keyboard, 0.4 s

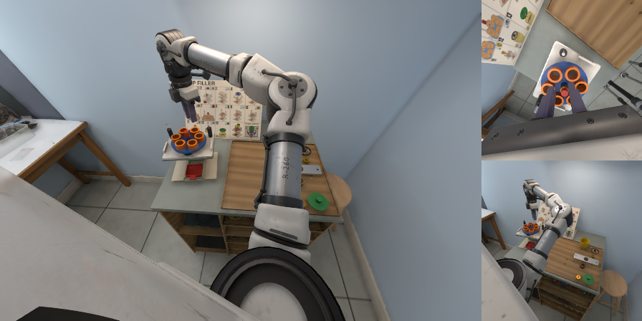R -187 338 528, 0 100 1, 69 1 -72, 26. Base. Camera 1399, 0 74 67, 100 0 0

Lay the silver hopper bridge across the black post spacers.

> d89 f18 s13 e9 z40
